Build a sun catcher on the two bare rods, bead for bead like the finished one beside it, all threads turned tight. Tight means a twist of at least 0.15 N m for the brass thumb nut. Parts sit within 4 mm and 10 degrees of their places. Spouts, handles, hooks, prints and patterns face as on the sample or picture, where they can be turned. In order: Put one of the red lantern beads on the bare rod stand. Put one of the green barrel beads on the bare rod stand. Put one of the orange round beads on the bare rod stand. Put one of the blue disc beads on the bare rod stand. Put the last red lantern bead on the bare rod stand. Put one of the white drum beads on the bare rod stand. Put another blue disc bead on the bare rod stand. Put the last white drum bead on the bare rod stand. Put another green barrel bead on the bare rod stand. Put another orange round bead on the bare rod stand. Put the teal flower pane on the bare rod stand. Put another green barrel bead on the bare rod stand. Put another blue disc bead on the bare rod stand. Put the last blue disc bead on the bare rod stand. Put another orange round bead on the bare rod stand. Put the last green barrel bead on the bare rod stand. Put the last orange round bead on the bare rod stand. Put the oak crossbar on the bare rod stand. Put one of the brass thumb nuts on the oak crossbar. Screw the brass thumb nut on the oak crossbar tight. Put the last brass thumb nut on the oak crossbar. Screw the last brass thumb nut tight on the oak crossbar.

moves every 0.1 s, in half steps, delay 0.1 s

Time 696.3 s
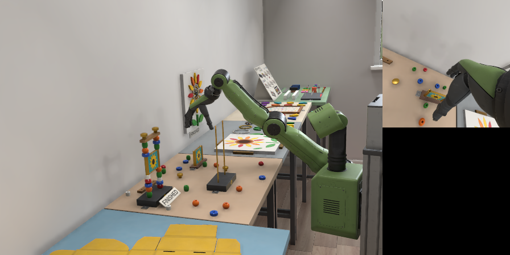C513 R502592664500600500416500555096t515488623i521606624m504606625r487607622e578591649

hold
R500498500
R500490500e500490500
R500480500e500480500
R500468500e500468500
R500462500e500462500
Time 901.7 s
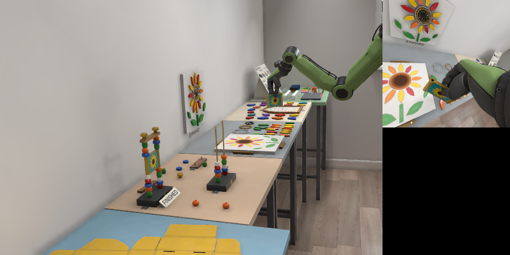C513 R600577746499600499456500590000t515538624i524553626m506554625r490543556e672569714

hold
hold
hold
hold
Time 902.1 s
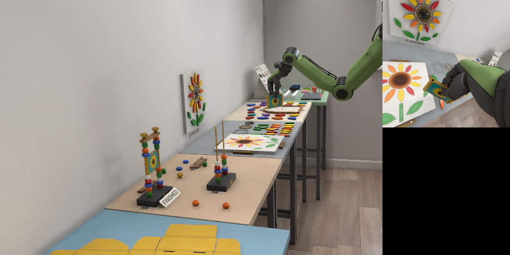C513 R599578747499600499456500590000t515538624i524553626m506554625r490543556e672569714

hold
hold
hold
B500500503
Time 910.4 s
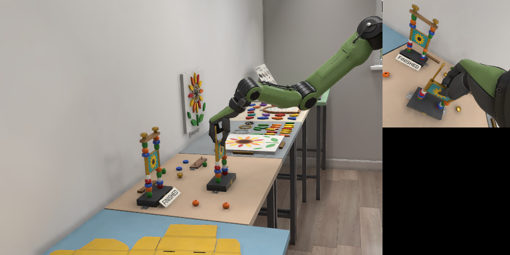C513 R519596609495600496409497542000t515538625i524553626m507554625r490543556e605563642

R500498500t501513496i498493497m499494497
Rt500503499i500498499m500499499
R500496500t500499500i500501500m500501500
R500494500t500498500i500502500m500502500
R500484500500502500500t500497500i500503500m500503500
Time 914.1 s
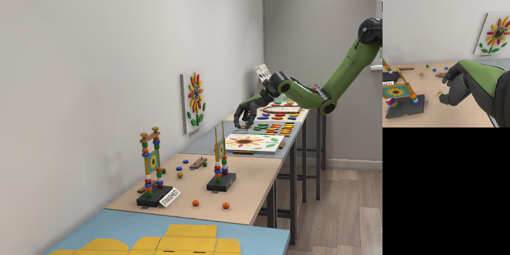C513 R546589652462587468436500577030t515525624i524569626m506569625r490540566e640577683

R501500502 B500500414
R501498502500502500500 B500500413
B500500414
R500498500 B500500416
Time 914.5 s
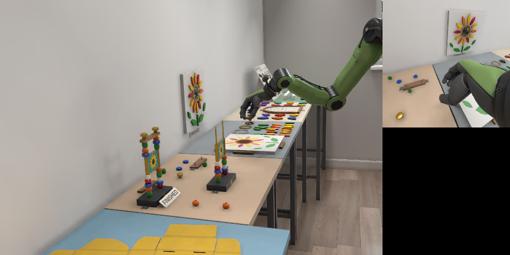C513 R561588696454587480460500592030t515525624i524569626m506569625r490540566e657577699

B500500419
B500500422
B500500427
B500500433
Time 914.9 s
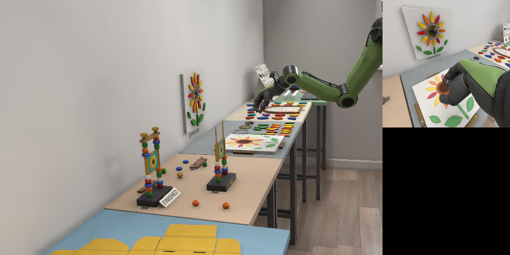C513 R578588724451587489479500598030t515525624i524569626m506569625r490540566e676577709

R499500498 B500500441
B500500449
B500500457
R499500498500500500500 B500500466
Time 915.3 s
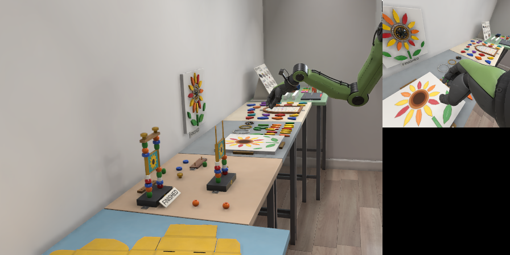C513 R597588744450587497495500600030t515525624i524569626m506569625r490540566e689577713

B500500475
B500500486
R497498499 B501500496
B505500508
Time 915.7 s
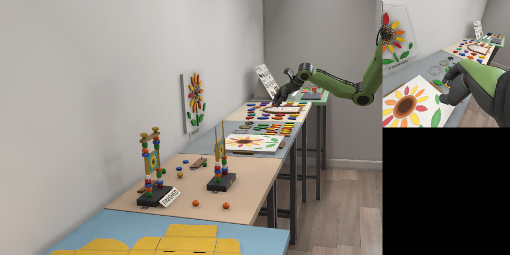C513 R601588748450587499499500600030t515525624i524569626m506569625r490540566e694577714

B513500522
R496502497500498500500 B522501537
B531501551
R492502498 B537502561
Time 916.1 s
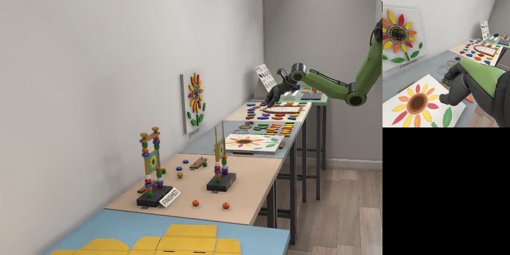C513 R583588739450586494489500599030t515525624i524569626m506569625r490540566e678577713

B542503569
B546503576
R499500498 B549503577
B549504578
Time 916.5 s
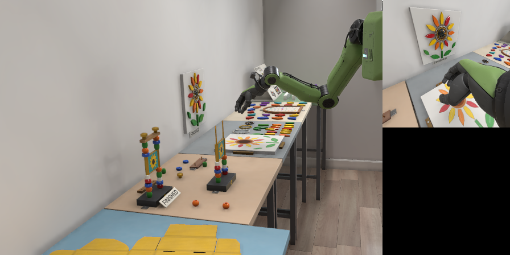C513 R542588712453587484469500595030t515525624i524569626m506569625r490540566e641577707

B548504579
B545503573
B541503564
B535502556
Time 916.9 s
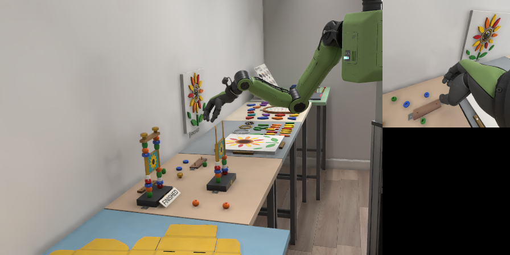C513 R508589677457587474449500586030t515525624i524569626m506569625r490540566e606577693

B528502546
R503498501 B520501531
B511501518
R505498504
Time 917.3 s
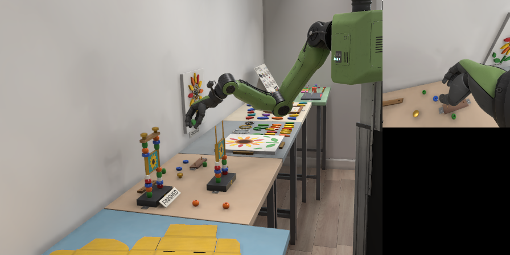C513 R494589658460587470441500581030t515525624i524569626m506569625r490540566e590577683

R506498506
hold
R502500499500500500500
R498500497
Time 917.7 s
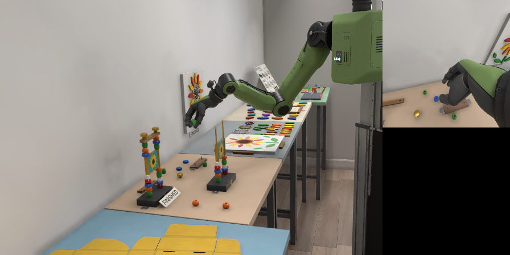C513 R495588658460587470441500581030t515525624i524569626m506569625r490540566e590577684

R499500498
hold
hold
Rt501499501i500502500
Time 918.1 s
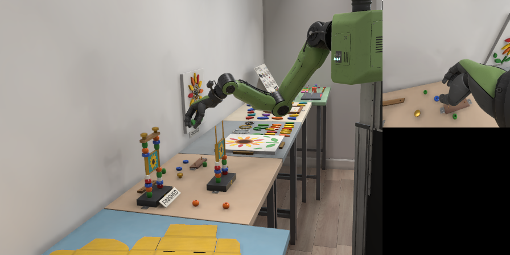C513 R495588658460587470441500581030t515525624i524569626m506569625r490540566e590577684

Rt500492502i499510502m499492495
Rt500480502i496523501m498481481
Rt500471500i494529499m499476462
Rt500472497i494525496m501483462
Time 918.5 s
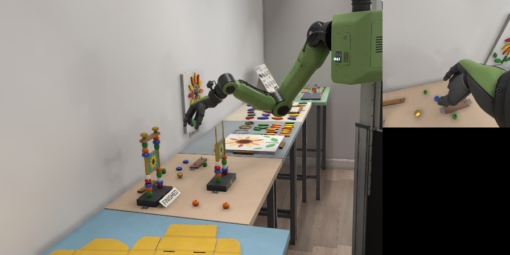C513 R495588658460587470441500581056t515500626i519597627m505545595r490540566e590577684

Ri495514497m501494472
Rt500492498m501499489
Rm500500495
Rm500501497
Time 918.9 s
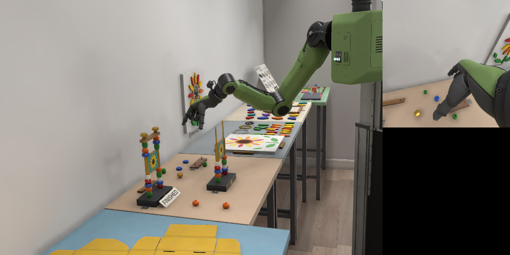C513 R495588658460587470441500581071t515488623i516605624m506543576r490540566e590577684

hold
hold
R485514497500498500500t500502501i499494502
R465532495500494500500t500510501i499483502
R447552491500490500500t500512501i500483501
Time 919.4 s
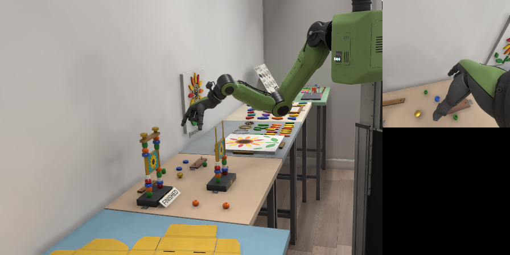C513 R490593657461587469438500579061t515493624i515593626m506544574r490540566e589577682

R433564492500488500500t500513501i500489500
R428572490500488500500i500490500
R428572490500488500500i500488500
R432570490501488502500t500503498i500489500
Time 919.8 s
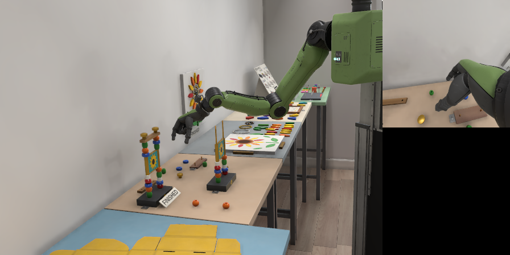C513 R476607655465587466432501573042t515504625i515579625m506544574r490540566e583577673

R439568493501488502500t500508499i500495500
R453564494501490502500t500510500i500497500
R469558497501492502500t500511500
R484546500t500501500i500495499
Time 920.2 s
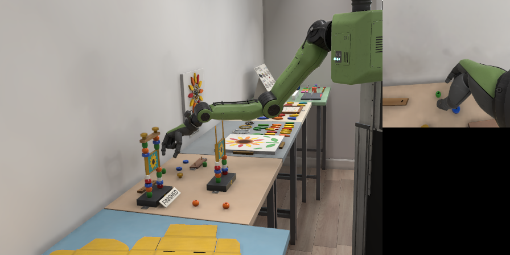C513 R467620653466587464427500568029t515515625i515575625m506544574r490540566e576574666

R495534503500498500500t501506499i501490498m500500498r500500498
R499518503t500504500i500501500m500500501r500500501
R501508502t500508500i500496500m500499500r500500499
Rt499502500i499505501m500500501r500500501
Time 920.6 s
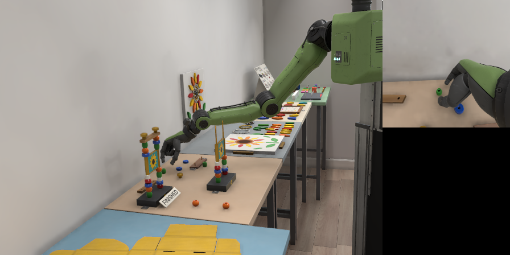C513 R467624653467587463426500568023t515519624i515571625m506543574r490540566e575573665

hold
Rt500498500
hold
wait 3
R486510492501496502500t500505500i500495500
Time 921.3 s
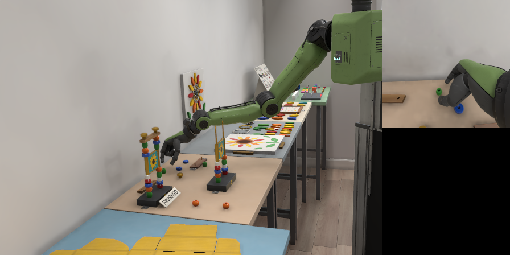C513 R467624654467587463426500568025t515519624i515574625m506544574r490540566e575573665

R473522485501494502500
R475532484500494500500t500505500i500495500
R486534492500496500500t500504500i500495500
R496528497t500504500i500495500
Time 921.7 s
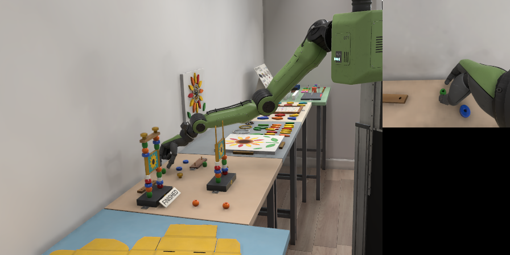C513 R463629651468587462424500565017t515524624i515569626m506544574r490540566e569568660

R500520500t500504500i500494500
Rt500504500i500494500
R500504500500500500500t500504500i501494500
Rt500504500i501494500
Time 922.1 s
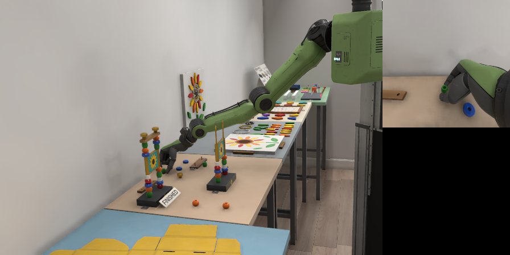C513 R463632651468587461423500564008t515529624i515562626m506544574r490540566e567567659

R501500502t500500499i500498500
Rt500504499i500494498m500500499r500500499
Rt500509498i501491497m500500497r500500497
hold
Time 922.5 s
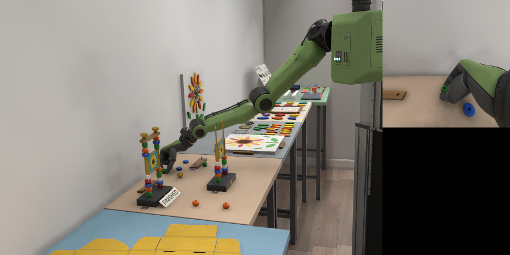C513 R463632651468587462423500564008t515529624i516560626m506544574r490540565e567567659

Rt501511497m500500497r500500497
Ri501492497m500500497r500500497
Rt501510497m500500497
Rt501508498m500500497r500500497
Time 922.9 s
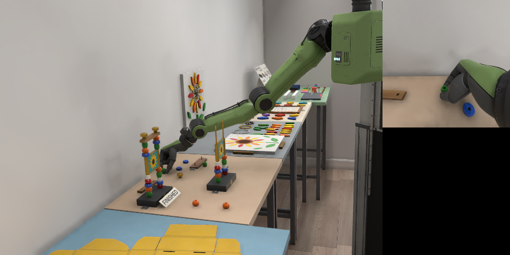C513 R463632651468587462423500564006t515531624i516560625m506544569r490540561e567567659

hold
R500498500m500500497r500501497
R500488500
R500476500t501509498m500500497r500501498
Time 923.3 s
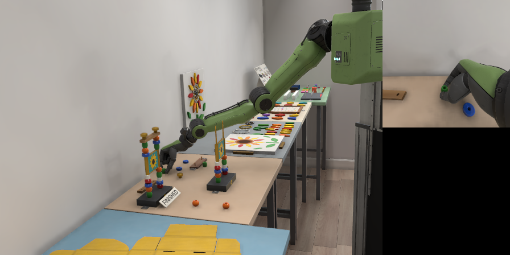C513 R463631651468587462423500564007t515530624i516560625m506544566r490541557e568568659

R502458499500502500500
R504442495500504500500m500501498r500501499
R517430486502502499500
R533424477503498498500
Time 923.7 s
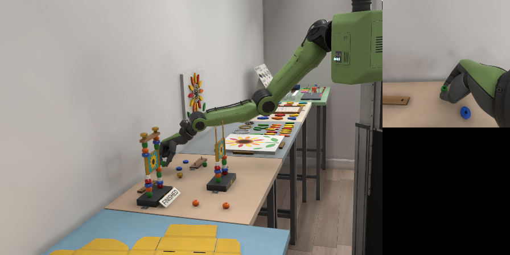C513 R464621650467587463425500566007t515530624i516560625m506545564r490542556e572571662

R550424470503496498500
R560424464503494498500
R569424459503492498500
R576424455503492498500
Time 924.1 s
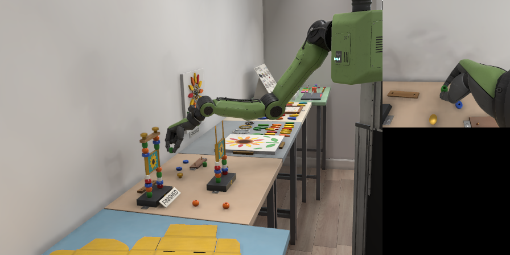C513 R478603643470588464422498562007t515530624i516560625m506545563r490542556e581577666

R578426451502490499500
R578426451502490499500
R579426453501490497500
R579428453499490498500
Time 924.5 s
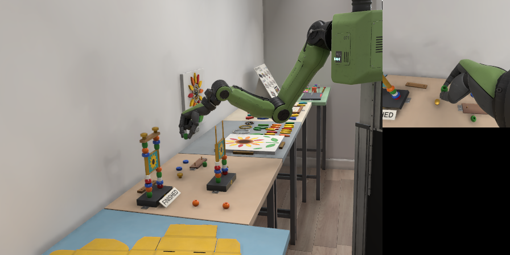C513 R492590636472589464419498558007t515530624i516560625m506545563r490542556e587581667

R579428453497488499500
R580428455497488499500
R581428457497486499500
R581434457496486500500
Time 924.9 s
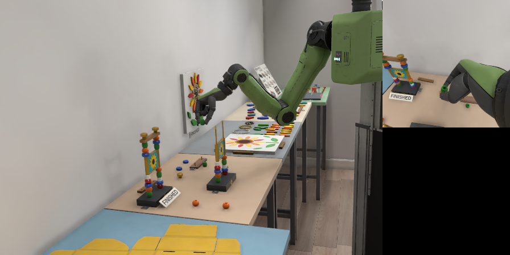C513 R509575627475588460414499552007t515530624i516560625m506545563r490542556e590583662

R578452459494486501500
R569474463494486501500
R544502475496490500500
R521520488497494499500
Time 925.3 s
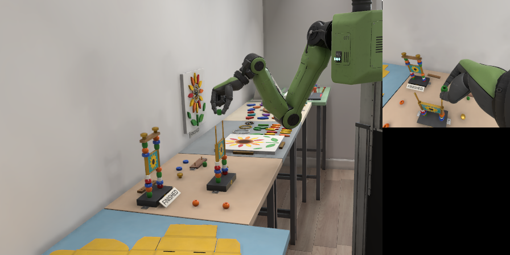C513 R523569621478587455410500544007t515530624i516560625m506545563r490542556e594586657

R504520495
R501510497500498500500
hold
hold
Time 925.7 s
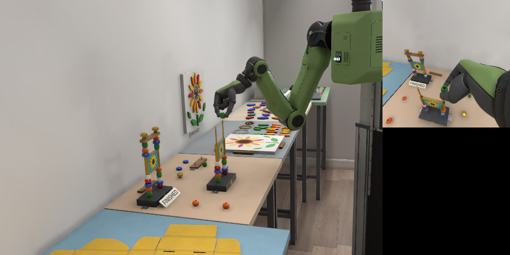C513 R524571620478587455410500543007t515530624i516560625m506545563r490542556e597587657

hold
hold
R497506499
R496516497497500499500
R498530497
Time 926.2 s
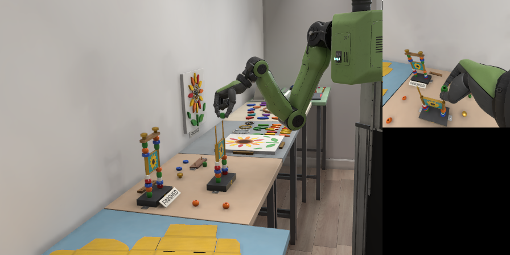C513 R523572620478586455410500543007t515530624i516560625m506545563r490542556e598587657

R499542498
R500556500500498500500
R501568502500496500500
R501562502
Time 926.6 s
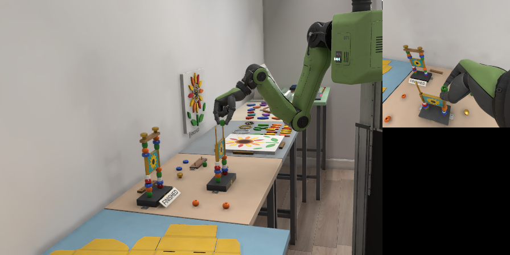C513 R523582620479586454409501542007t515530624i516560625m506545563r490542556e606589660

R500546500500498500500
R500524500
hold
R500502500
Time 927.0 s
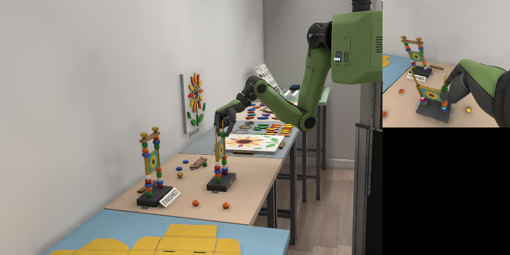C513 R523590620480586453409501541007t515530624i516560625m506545563r490542556e610590661

R500500500
Rt501507498i501494498r500501500
R500498500t500502500i500498500r500501500
R501496502t500499500i500501500r500499500
R509494516503502501500t500498500i500502500r500499500
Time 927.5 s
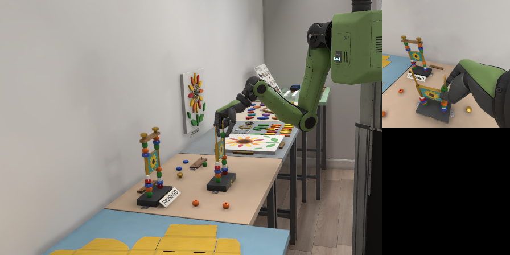C513 R523590620480586454409501541009t515530625i515561626m506545563r490543556e610590662

R512496534504508500500t500497500i500503500
R499512560506514499500t500496500i500504500
R479528581506522499500t500489500i499512500m500499505r500499504
R463540590506526499500t500489500i500514500m500500505r500499505
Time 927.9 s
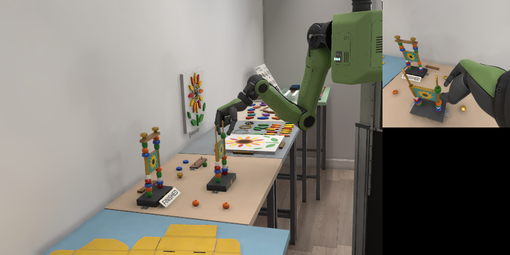C513 R523592631476588459413499549017t515524625i515567626m506545564r490542557e610588673

R452542589504526500500i500511500m500499506r500500506
R448542587503526501500m500500505r500499506
R446540588501528502500m500499505
R446538588501528502500
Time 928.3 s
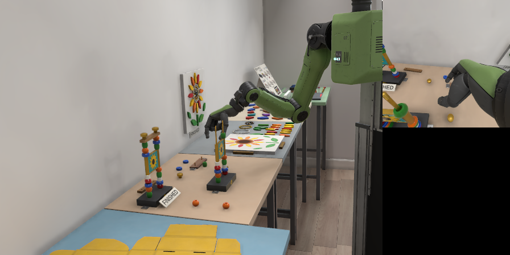C513 R514600646470589465422498563029t515516625i515578626m506544571r490541564e607583686

R446538588500526500500m500500502r500500501
R447538589498526501500
R447538589497526502500
R449540588497526502500
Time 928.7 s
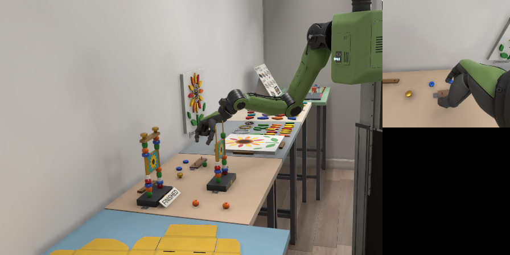C513 R502608664463588471435498576030t515516624i515578626m506544574r490540566e602578692

R451542585497522502500
R459546574497518502500
R469546559497512502500
R482542538498504501500
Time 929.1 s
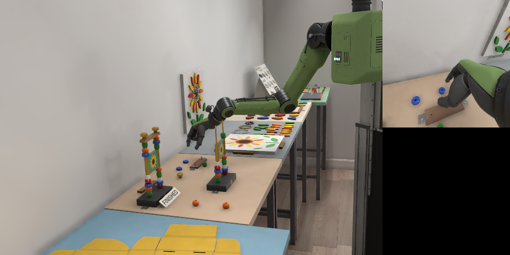C513 R492619681458587474448500585030t515516625i515578626m506544574r490540566e597576692

R493534520501498502500
R499520507501496502500
hold
hold
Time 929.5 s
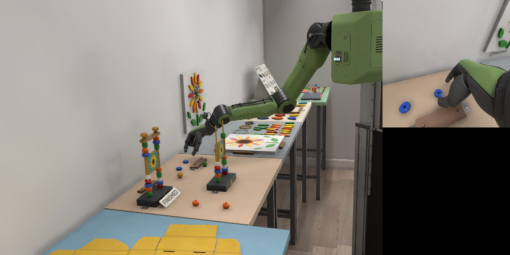C513 R491624684458586473447500584030t515516625i515578626m506544574r490540566e597576692

hold
R487506493500498500500t500505500i500495500
R477514488500494500500t500504500i500496500
R474524487500492500500t500509499i500492499m500500497r500500498
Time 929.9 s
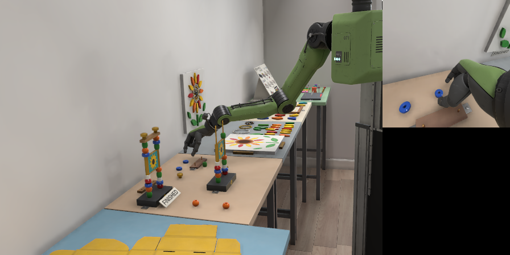C513 R488626682458587472444500583024t515519625i515574626m506544574r490540566e595576690

R482532492500492500500t500502500i500498500m500499500r500500501
R489536497500494500500t500505499i500494499m500500499r500500499
R497534499500494500500t500498500i500502500m500500502r500500501
R500520500
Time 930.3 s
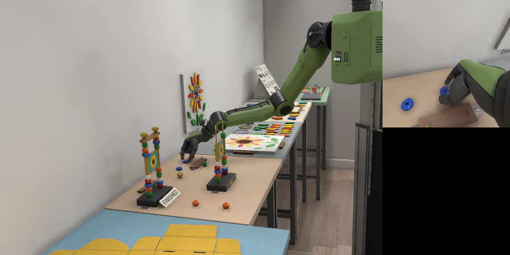C513 R486632681460587470441500581018t515524624i515570625m506543573r490540565e593577686

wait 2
Rt499497501
Rt499502501i499497500
Rt499503500i499496500
Rt500504500i500496500
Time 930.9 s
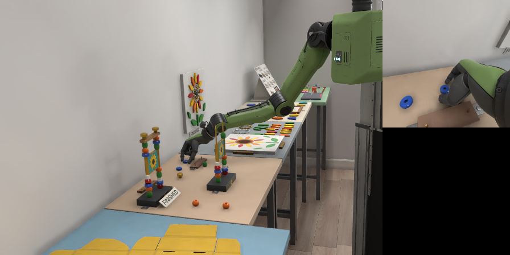C513 R486633681460586470440500580018t516524624i515571625m506544574r490540566e593577685

Rt499505500i500495500
Ri500495500
Rt499505500i500495500
Rt499505500i500495500
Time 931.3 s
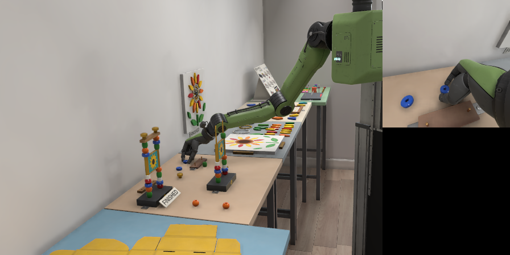C513 R486633681460586470440500580013t516527625i515566625m507544574r490540566e593577685

Rt499501500i500499500
Rt500505499i501495499m500500499r500500499
Rt500509497i502491497m500500497r500500497
hold
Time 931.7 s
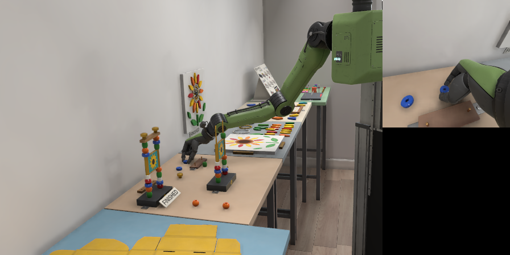C513 R486633681460586470440500580011t516527625i516564625m507544573r490540565e593577685

Rt500511497i501492498m500500497r500500497
Rm500500497r500500497
Rm500500497
Rm500500497r500500497
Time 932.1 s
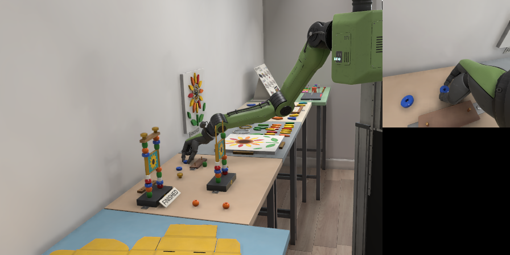C513 R486633681460586470440500580011t516527624i516563625m507544569r490540561e593577685

R498500505
R498486505502504499500m500500497r500501497
R499466503502506499500
R502438492502506499500t500509498m500500497r500501498
R511420478502506499500t500506499i500495499m500501498r500501499
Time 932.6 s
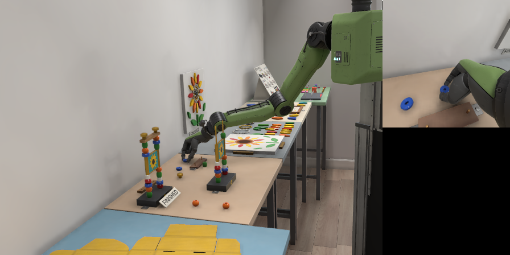C513 R486629681460587471442500582011t515528624i516564625m507544565r490541557e593577687

R520412459503500498500i500496499m500500501r500501501
R531418441503494498500t501506499r500500502
R537422431505488497500t501507499i501494499
R540426425505484497500i501492498
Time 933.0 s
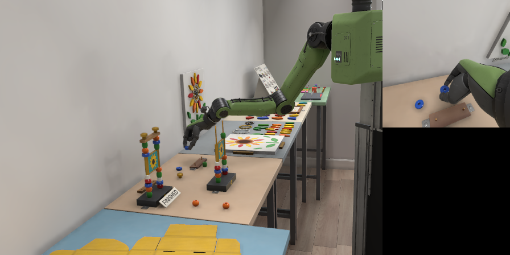C513 R492609671461588473441498580011t516528624i515565626m507544566r490542558e595577689

R541430422503482498500t500508498i501491498
R544432420502482499500t501509498m500501499r500501499
R545432422502482499500i502490497m500501498r500501498
R544432423502480499500
